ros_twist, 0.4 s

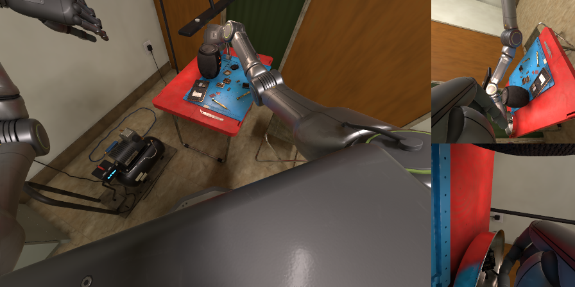R 1011 -330 58, 76 -38 -53, 46 89 2, 0, tips 21 47 128, 23 61 129, 8 53 77, -12 50 68, -26 49 62. L 730 152 263, 58 -31 -75, 36 93 -11, 11, tips 18 -35 148, 18 -77 150, 7 -52 88, -12 -48 78, -26 -46 71. Camera 120 -23 474, 49 -18 -85, -33 -94 0

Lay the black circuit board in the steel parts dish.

right_twist: {linear: {x: 0.007, y: -0.006, z: -0.014}, angular: {x: 0.01, y: 0.03, z: -0.03}}
right_gripper: {position: 0.000}
right_thumb: {thumb_x: 0.000, thumb_y: 0.000, thumb_z: 0.000}
right_index: {index_x: 0.000, index_y: 0.000, index_z: 0.000}
right_middle: {middle_x: 0.000, middle_y: 0.000, middle_z: 0.000}
right_ring: {ring_x: 0.000, ring_y: 0.000, ring_z: 0.000}
right_little: {little_x: 0.000, little_y: 0.000, little_z: 0.000}
left_twist: {linear: {x: 0.000, y: 0.000, z: 0.000}, angular: {x: 0.00, y: 0.00, z: 0.00}}
left_gripper: {position: 0.011}
left_thumb: {thumb_x: 0.000, thumb_y: 0.000, thumb_z: 0.000}
left_index: {index_x: 0.000, index_y: 0.000, index_z: 0.000}
left_middle: {middle_x: 0.000, middle_y: 0.000, middle_z: 0.000}
left_ring: {ring_x: 0.000, ring_y: 0.000, ring_z: 0.000}
left_little: {little_x: 0.000, little_y: 0.000, little_z: 0.000}
